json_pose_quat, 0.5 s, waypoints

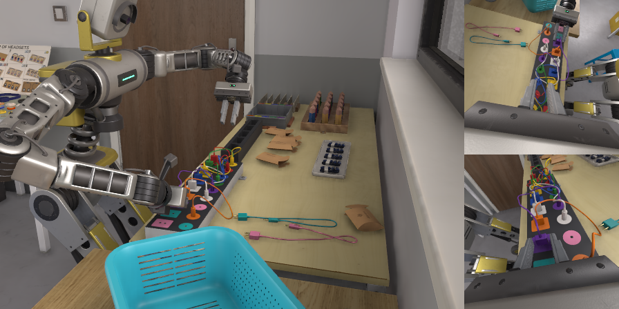R 308 -169 805, 2 86 -51, 100 -2 0, 33. L 376 111 949, -2 -67 -74, -100 3 0, 22. Base. Camera 699 -1176 1320, -22 91 -34, 97 23 0
{"right": {"position": [0.308, -0.169, 0.805], "rotation": [0.344, -0.622, -0.608, -0.353], "gripper": 0.033}, "left": {"position": [0.376, 0.111, 0.949], "rotation": [0.257, 0.651, -0.670, 0.249], "gripper": 0.022}, "base": [0.000, 0.000, 0.000]}

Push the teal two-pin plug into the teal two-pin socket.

{"right": {"position": [0.357, -0.207, 0.879], "rotation": [0.273, -0.685, -0.604, -0.301], "gripper": 0.035}, "left": {"rotation": [0.257, 0.651, -0.669, 0.250]}}
